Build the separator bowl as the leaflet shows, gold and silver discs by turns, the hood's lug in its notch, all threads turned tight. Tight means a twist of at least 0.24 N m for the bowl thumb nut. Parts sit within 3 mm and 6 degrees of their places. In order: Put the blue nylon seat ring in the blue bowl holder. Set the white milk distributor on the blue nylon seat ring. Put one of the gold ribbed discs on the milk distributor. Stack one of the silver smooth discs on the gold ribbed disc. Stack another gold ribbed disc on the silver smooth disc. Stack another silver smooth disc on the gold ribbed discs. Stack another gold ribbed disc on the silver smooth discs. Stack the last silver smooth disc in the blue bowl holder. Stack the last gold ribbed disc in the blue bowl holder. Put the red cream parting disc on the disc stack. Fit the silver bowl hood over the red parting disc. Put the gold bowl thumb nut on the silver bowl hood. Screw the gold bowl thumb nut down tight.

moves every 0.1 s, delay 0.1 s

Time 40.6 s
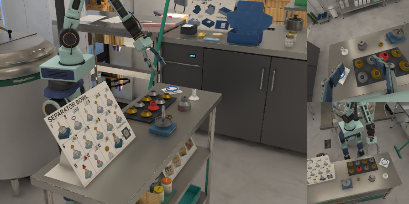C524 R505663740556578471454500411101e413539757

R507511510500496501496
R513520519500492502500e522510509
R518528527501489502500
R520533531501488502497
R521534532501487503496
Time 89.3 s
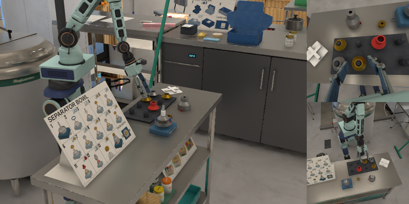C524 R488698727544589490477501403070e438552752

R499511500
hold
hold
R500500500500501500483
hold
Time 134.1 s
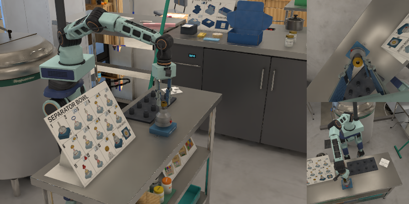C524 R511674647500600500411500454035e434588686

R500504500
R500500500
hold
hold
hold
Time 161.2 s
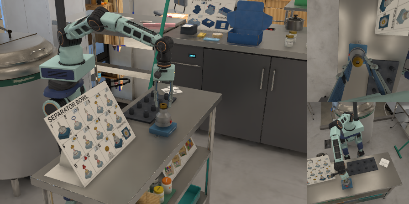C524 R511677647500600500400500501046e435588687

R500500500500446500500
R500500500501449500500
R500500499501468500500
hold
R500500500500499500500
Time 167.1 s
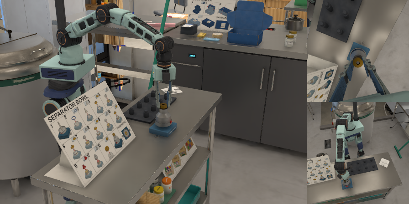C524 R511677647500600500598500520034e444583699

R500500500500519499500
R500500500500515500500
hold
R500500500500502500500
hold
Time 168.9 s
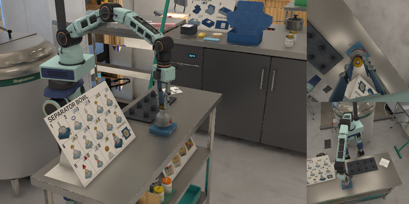C524 R511677647501600500562500422034e448583704

R500499500500510500500
R500499500500508500500
hold
R500500500500502500500
hold
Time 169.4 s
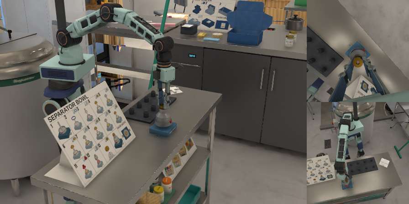C524 R511677647500600500556500417035e448583704

hold
R500500500500502500525
hold
hold
R500500501
hold
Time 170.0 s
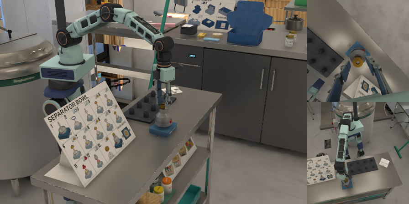C524 R511677647500600500554500416060e448583704

hold
R500496500
R500489500
R498478501500500500507
R495465504
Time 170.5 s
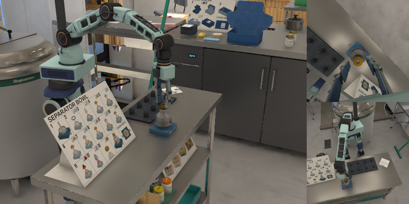C524 R511673647500600500554500416060e448582705

R490459508500500500522
R484459513
R484467513500500501517
R488477510
R493489505
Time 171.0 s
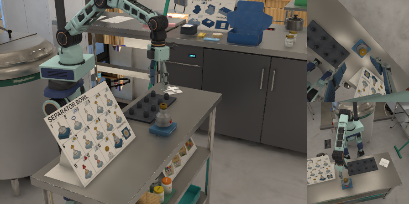C524 R504653653501600499554499416090e441568711

R497496502
hold
hold
hold
hold
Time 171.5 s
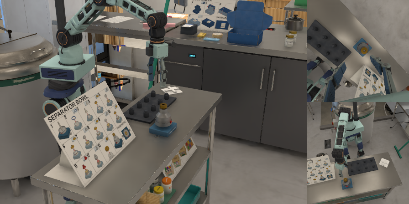C524 R503652654500600500554500416090e440566713

hold
hold
hold
hold
hold
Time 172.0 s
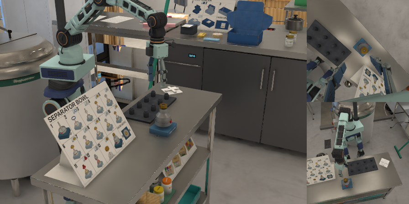C524 R503652654500600500554500416090e440566713

hold
hold
hold
hold
hold
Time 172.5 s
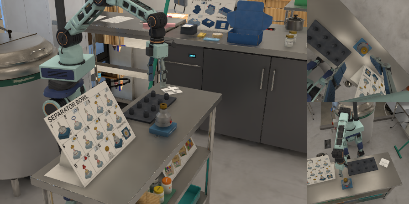C524 R503652654500600500554500416090e440566713

done
